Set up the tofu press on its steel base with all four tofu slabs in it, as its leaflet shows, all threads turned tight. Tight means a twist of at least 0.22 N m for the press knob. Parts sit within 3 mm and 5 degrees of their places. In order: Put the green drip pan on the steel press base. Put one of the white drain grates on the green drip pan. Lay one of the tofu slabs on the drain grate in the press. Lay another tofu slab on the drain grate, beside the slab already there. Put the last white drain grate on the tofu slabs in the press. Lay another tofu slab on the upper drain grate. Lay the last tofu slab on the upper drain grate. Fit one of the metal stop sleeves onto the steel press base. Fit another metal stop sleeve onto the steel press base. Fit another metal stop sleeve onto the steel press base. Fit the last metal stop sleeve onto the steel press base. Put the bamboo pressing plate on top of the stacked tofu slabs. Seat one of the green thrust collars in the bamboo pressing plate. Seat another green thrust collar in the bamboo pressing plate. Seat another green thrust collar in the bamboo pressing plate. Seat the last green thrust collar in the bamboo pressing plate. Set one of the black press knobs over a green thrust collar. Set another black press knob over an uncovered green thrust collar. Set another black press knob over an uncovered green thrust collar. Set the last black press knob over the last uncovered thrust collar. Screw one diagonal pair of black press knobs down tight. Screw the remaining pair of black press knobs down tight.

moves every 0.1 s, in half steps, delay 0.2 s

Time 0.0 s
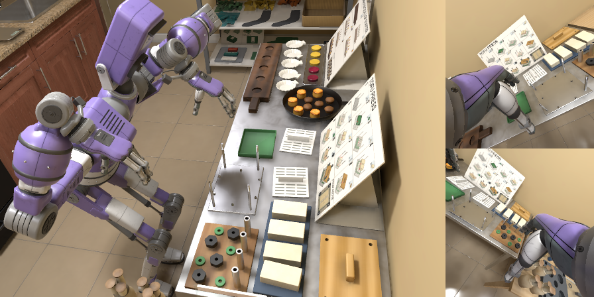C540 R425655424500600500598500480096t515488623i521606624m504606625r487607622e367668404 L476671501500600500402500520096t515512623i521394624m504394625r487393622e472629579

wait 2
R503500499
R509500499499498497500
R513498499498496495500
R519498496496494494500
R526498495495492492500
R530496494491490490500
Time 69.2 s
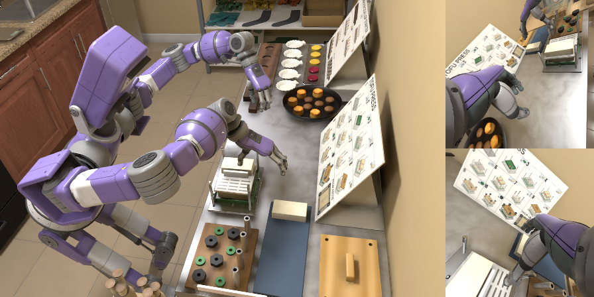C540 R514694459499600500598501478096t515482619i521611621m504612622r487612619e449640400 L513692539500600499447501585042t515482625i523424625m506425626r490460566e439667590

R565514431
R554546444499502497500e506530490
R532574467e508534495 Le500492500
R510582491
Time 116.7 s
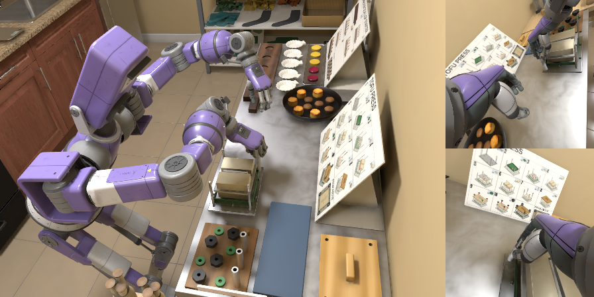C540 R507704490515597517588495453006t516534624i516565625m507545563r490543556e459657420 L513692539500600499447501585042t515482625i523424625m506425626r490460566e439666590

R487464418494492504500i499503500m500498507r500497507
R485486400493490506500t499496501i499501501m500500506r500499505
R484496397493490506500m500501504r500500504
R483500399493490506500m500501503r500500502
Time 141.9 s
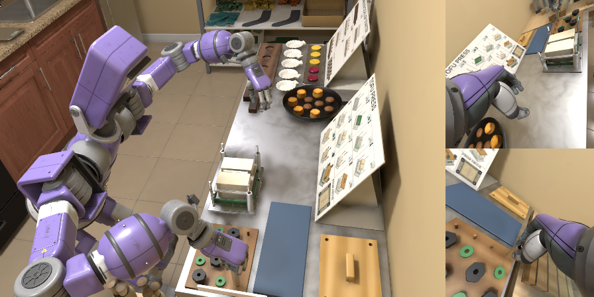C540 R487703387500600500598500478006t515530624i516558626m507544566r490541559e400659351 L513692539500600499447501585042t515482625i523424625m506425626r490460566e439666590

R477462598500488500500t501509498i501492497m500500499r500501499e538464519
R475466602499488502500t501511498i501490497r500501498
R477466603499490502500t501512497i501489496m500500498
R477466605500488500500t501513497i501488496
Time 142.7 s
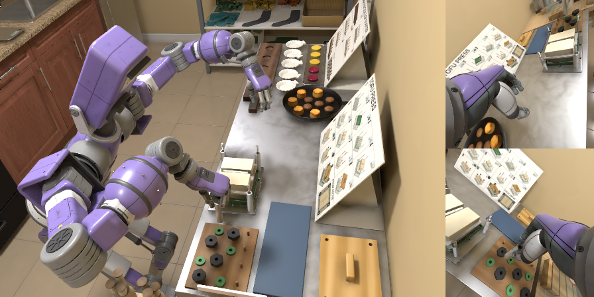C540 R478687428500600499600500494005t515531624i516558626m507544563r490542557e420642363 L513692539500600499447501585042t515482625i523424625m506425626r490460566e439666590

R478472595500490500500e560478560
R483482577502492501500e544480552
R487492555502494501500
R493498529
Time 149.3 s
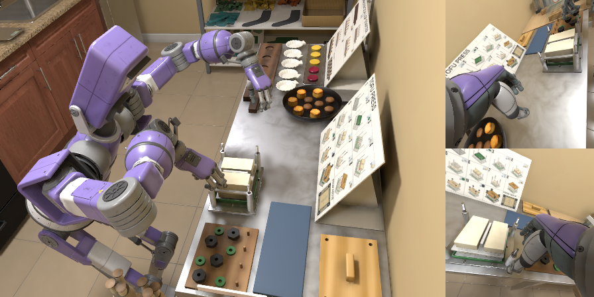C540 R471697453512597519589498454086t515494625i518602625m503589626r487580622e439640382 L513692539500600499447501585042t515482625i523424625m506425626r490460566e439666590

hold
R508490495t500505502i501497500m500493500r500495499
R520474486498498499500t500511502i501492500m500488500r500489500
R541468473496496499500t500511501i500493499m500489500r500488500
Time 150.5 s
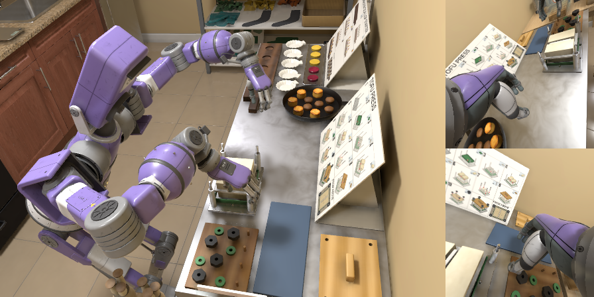C540 R500695434515598510592490462052t515509624i521576625m504577625r488577622e433647372 L513692539501600499447501585042t515482625i523424625m506425626r490460566e439666590

R587524442492494493500t500504500i500494500m500497500e510522502
R589526442492492493500t500503500i500499500m500499500e514518508
R589524442492492493500i500499500
R590524440492494493500t500509498i500497499m500498499
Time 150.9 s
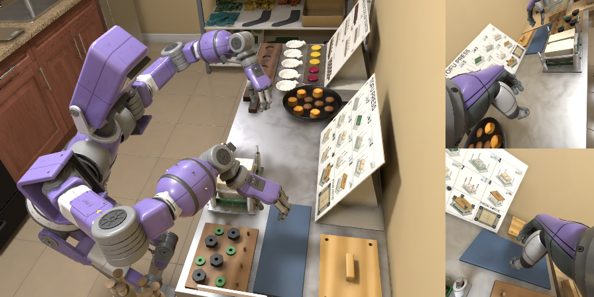C540 R519700421518598505593485467041t515516625i521572625m504573625r488574622e435651372 L513692539500600499447501585042t515482625i523424625m506425626r490460566e439666590

R590524440492494493500t500502500i500501500m500501500
R589526442492494493500m500501500
R591526443490492492500
R588524444492494493500
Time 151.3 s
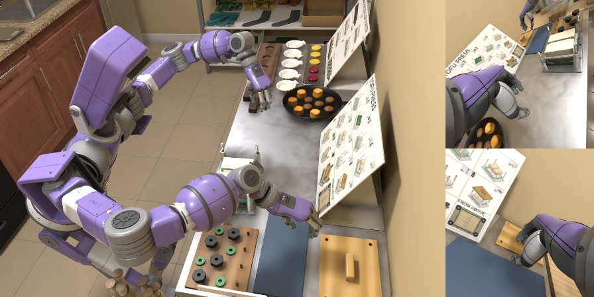C540 R538705409521598500594480472035t515522624i521571625m504573625r488574622e441657376 L513692539501600499447501585042t515482625i523424625m506425626r490460566e439666590

R586522445492494493500
R574524454494496493500
R556526466494496493500
R533522481
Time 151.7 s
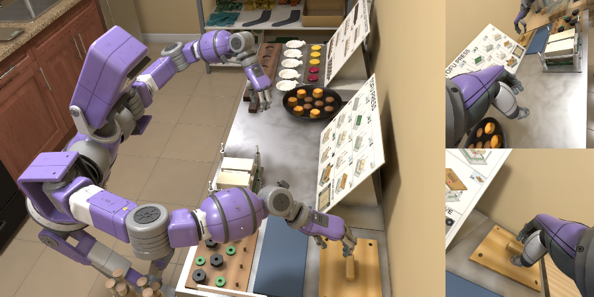C540 R556709397525597496594475478038t515520624i521573625m504574625r488574622e449664386 L513692539501600499447501585042t515482625i523424625m506425626r490460566e439666590

R516512493
hold
hold
hold
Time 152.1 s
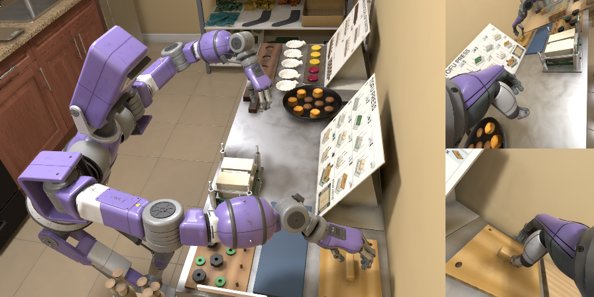C540 R561713393526596494594473480038t515520624i521573625m504574625r488574622e451667390 L513692539500600499447501585042t515482625i523424625m506425626r490460566e439666590

hold
R500516500
R498532499
R498540499
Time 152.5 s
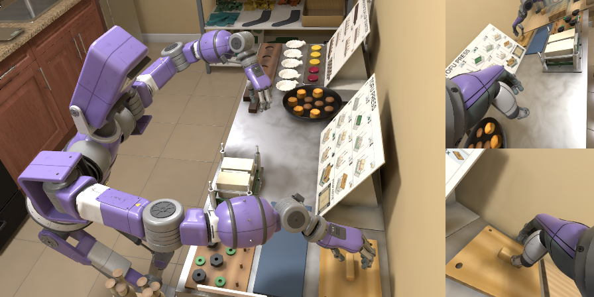C540 R562713393527596494594473480038t515520624i521573625m504574625r488574622e451668390 L513692539500600499447501585042t515482625i523424625m506425626r490460566e439666590

R500536500t500503500i500497500m500498500r500497500
R500524500t500505500i500495500m500496500r500495500
R500512500t500505500i500495500m500496500r500495500
R500504500t500504500i500495500m500496500r500495500
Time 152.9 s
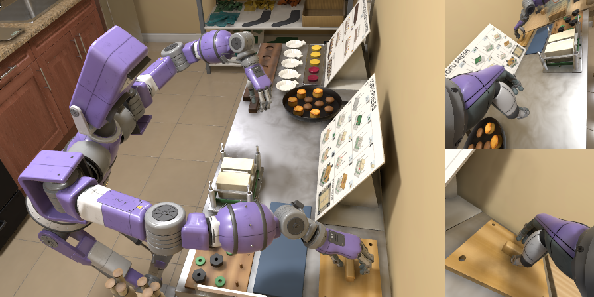C540 R561721393527596494594473480035t515522624i521571625m504572625r488572622e452671391 L513692539500600499447501585042t515482625i523424625m506425626r490460566e439666590

Rt500504500i500495500m500496500r500495500
Rt500504500i500495500m500496500r500495500
Rt500504500i500495500m500496500r500495500
Rt500499500i500495500m500495500r500495500
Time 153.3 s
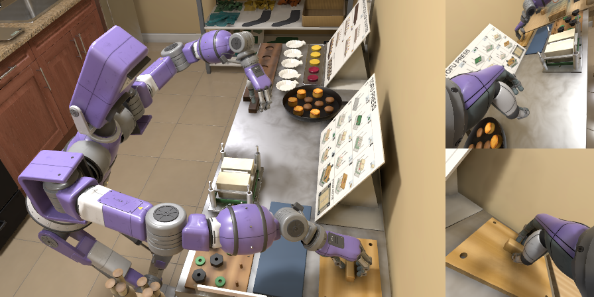C540 R561721393527596494594473480024t515527624i521565625m504567625r488566622e452671391 L513692539500600499447501585042t515482625i523424625m506425626r490460566e439666590

Ri500495500m500495500r500495500
Ri500500499m500495500r500500499
Rm500495500
Rt500502500i500499500m500501500r500499500
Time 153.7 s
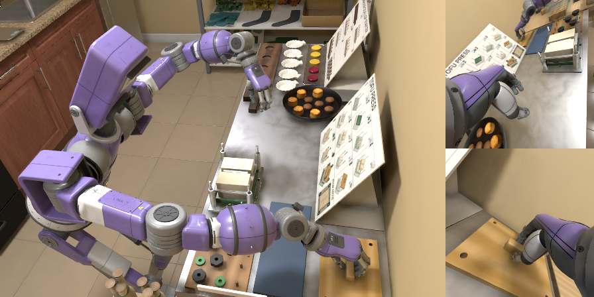C540 R561721393527596494594473480019t515526625i521560626m504561625r488561622e452671391 L513692539500600499447501585042t515482625i523424625m506425626r490460566e439666590

Rt501509498i500494499m500499499r500499500
Rt501516496i499489498m500496498
Rt502521494i499487496m500493497r500496499
R500496500
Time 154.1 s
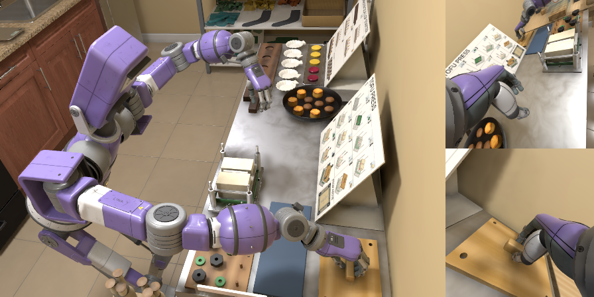C540 R561721393527596494594473480017t515528624i521560625m504561625r488562622e452671391 L513692539500600499447501585042t515482625i523424625m506425626r490460566e439666590

R493476502i500487495m501493497
R479450505
R453430510t501521494
R427426517
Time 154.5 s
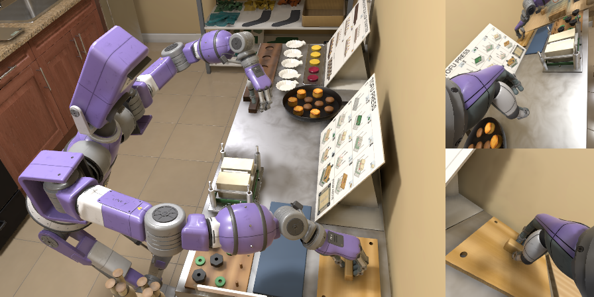C540 R560717394527596494594473480015t516528625i522559625m504559625r487560621e450668388 L513692539500600499447501585042t515482625i523424625m506425626r490460566e439666590

R411426519
R408432522500500500500e436444439
R406432521t501522493m500495498r500498499
R406434521
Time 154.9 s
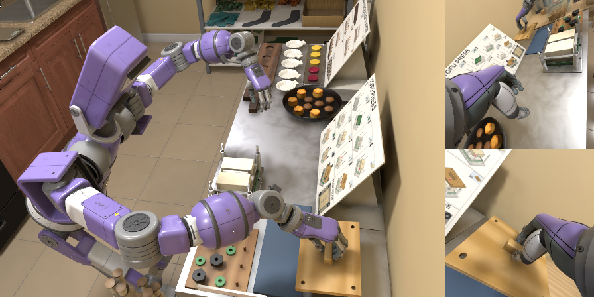C540 R543703397528596494594471480015t516528625i522558625m505559625r487560621e438657373 L513692539500600499447501585042t515482625i523424625m506425626r490460566e439666590

R410436521
R419444520
R438454515
R458468509
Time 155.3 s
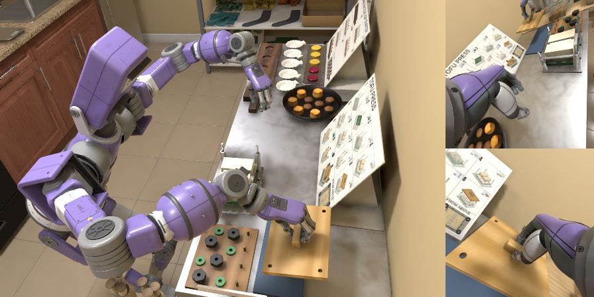C540 R525690401528596494594471480015t516528625i522558625m504559625r487559621e426650365 L513692539500600499447501585042t515482625i523424625m506425626r490460566e439666590

R479482505
hold
hold
hold
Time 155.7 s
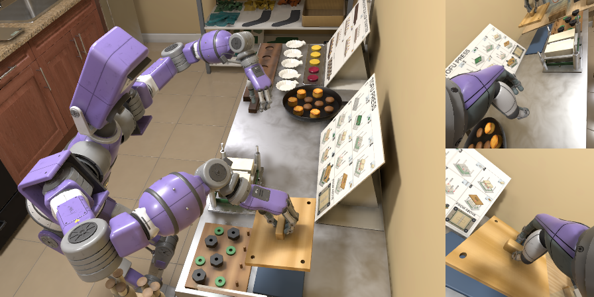C540 R519686403527596494594472480015t516528625i522558625m504559625r487559621e423648363 L513692539500600499447501585042t515482625i523424625m506425626r490460566e439666590

R499498502
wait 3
B500501500
B499506500
Rt500522493m500496499 B498513500
B497520500
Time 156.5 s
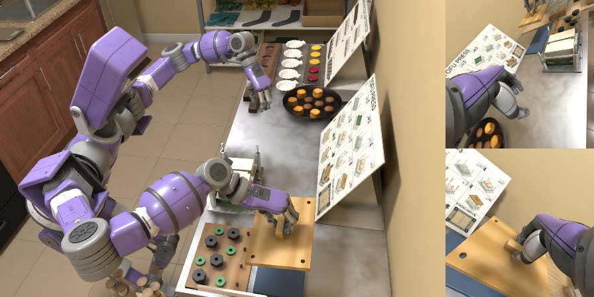C540 R519686403527596494594472480015t516528625i522558625m504559625r487559621e423648364 L513692539500600499447501585042t515482625i523424625m506425626r490460566e439666591

B497525500
B496529500
R500498500 B496532499
B495536499
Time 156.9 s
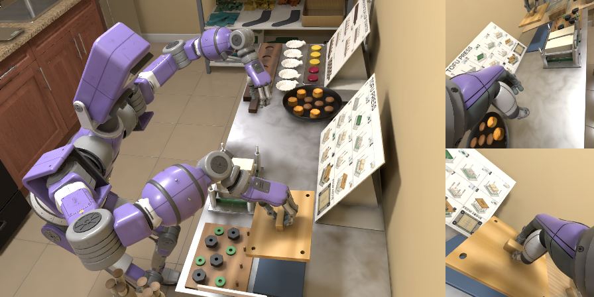C540 R520686412527596494594472480015t515528625i522558625m504559625r487560621e424648374 L514692548500600499447501585042t515482625i523424625m506425626r490460566e440666600

B495536500
B495535500
B496534500
B496531499
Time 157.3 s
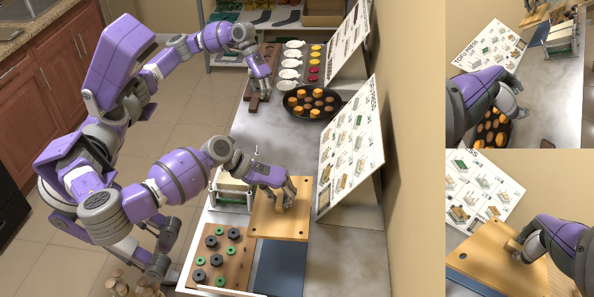C540 R521686427527596494594472480015t515528625i522558625m504559625r487560621e425648389 L515692563500600499447501585042t515482625i523424625m506425626r490460566e442666615

B497527500
B497521500
B498515500
B499508500
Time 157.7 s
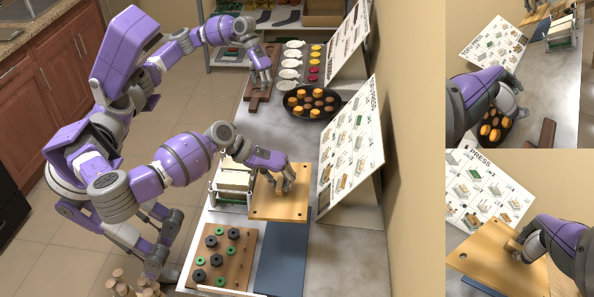C540 R522686439527596494594472480015t515528625i522558625m504559625r487560621e426648400 L517692575500600499447501585042t515482625i523424625m506425626r490460566e443666627

hold
hold
hold
hold
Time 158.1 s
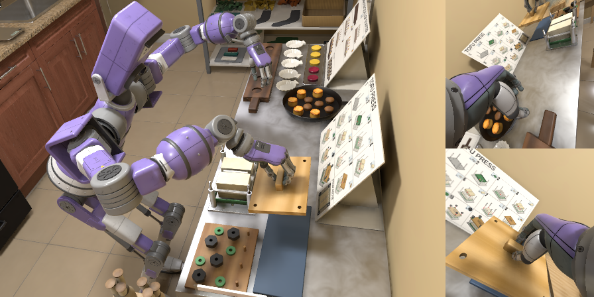C540 R523686442527596494594472480015t515528625i522558625m504559625r487560621e426648402 L517692578500600499447501585042t515482625i523424625m506425626r490460566e443666629

hold
R482498519499500502500
R462498537500498504500
R441498559502498505500
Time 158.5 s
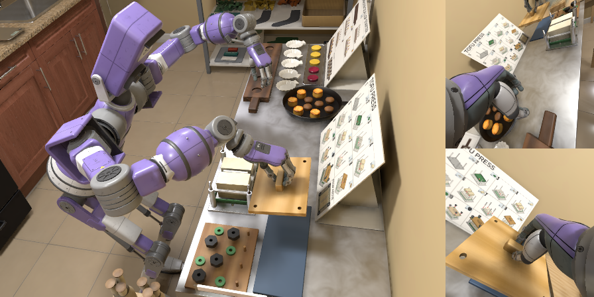C540 R522686442527596494594472480015t515528625i522558625m504559625r487560621e426648402 L517692578500600499447501585042t515482625i523424625m506425626r490460566e443666629

R430498569502498507500
R424502575502498507500
R425504576501498509500e508476514
R423504577501498509500e512470520
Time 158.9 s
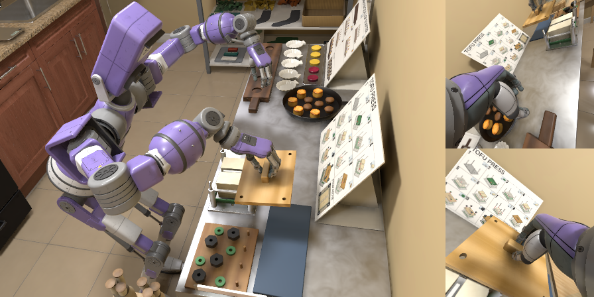C540 R510686454524597495595476481015t515528625i522558625m504559625r487560621e426646403 L517692578500600499447501585042t515482625i523424625m506425626r490460566e443666629

R429504571501498509500e517472524
R440506560e517480522
R461510541500498504500e515490517
R479508522e509494510
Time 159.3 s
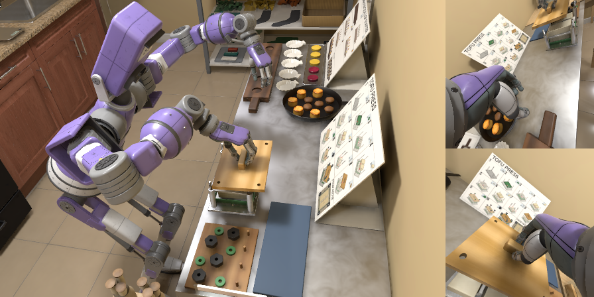C540 R494687469519598496596481482015t515528625i522558625m504559625r487560621e429641407 L517692578500600499447501585042t515482625i523424625m506425626r490460566e443666629

R493502508501500503500
hold
hold
hold
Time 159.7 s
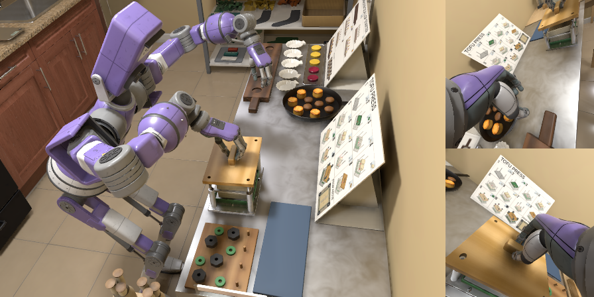C540 R490689473518598497597482482015t515528625i522558625m504559625r487560621e430640409 L517692578500600499447501585042t515482625i523424625m506425626r490460566e443666629

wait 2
R501504498
R499510497498502499500
R498516499
R497518501
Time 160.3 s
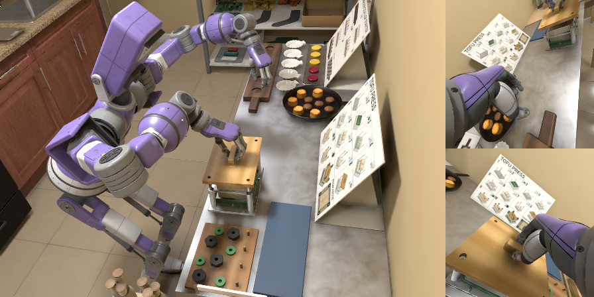C540 R490690473517598497597482482015t515528625i522558625m504559625r487560621e430640408 L517692578500600499447501585042t515482625i523424625m506425626r490460566e443666629

R500512500
hold
hold
hold
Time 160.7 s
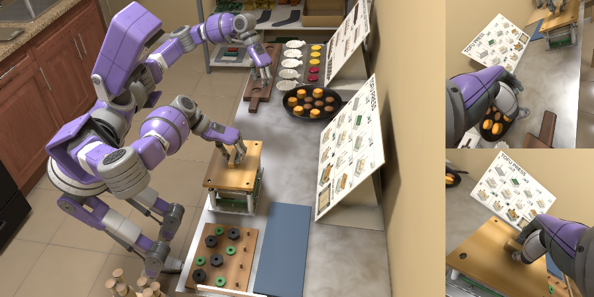C540 R490693473518598496597482482015t515528625i522558625m504559625r487560621e431642409 L517692578500600499447501585042t515482625i523424625m506425626r490460566e443666629

R500508500
R500520500
R500526500
R500524500
R500518500
